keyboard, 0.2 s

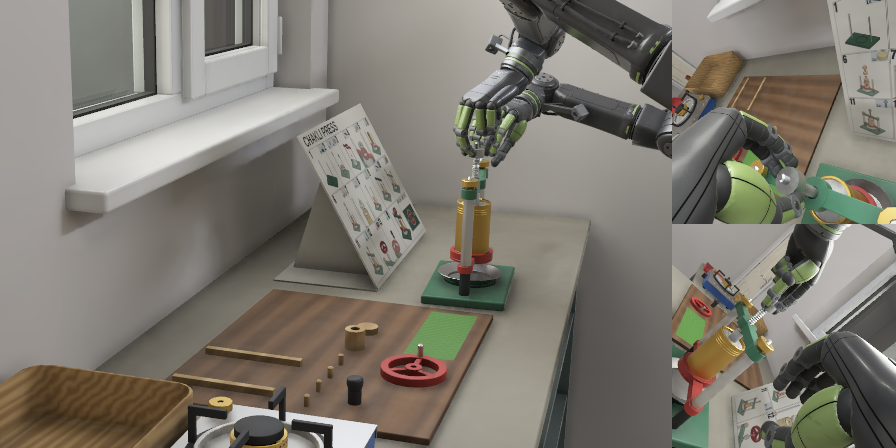R 305 381 2003, -44 80 -41, -36 -58 -73, 30, tips 15 25 124, 21 69 125, 4 70 125, -12 70 122, -28 72 109. L 248 335 1815, -4 100 -2, 85 5 53, 20, tips 15 -29 124, 24 -65 125, 6 -64 125, -10 -43 56, -22 -42 51. Base. Camera 588, 1 25 97, 100 -2 0

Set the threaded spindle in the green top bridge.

L> f4 x15
